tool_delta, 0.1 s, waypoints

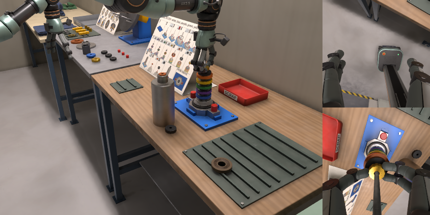R 143 378 963, 0 100 0, -59 0 -81, 22, tips 0 -21 129, 12 18 130, -12 18 130. L -446 370 1195, 0 100 0, 76 0 -64, 126, tips 0 75 145, 12 -74 147, -12 -74 147. Base. Camera 550, -1 48 88, 100 3 0

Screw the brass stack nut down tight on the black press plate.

R500500499500500501485t500506497i500494497m500495498 L500501500500500500500
